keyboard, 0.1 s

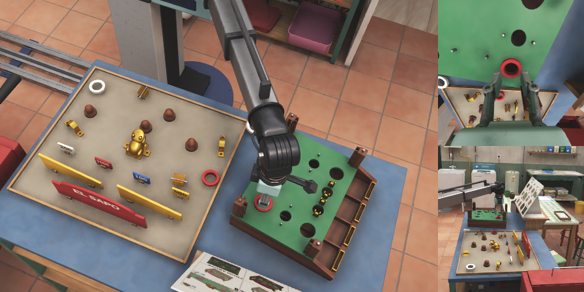R 157 1025 454, 0 100 0, -27 0 -96, 38. Base. Camera 1147, 3 86 50, 100 -4 0

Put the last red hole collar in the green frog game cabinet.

> a9 r23 w7 z31
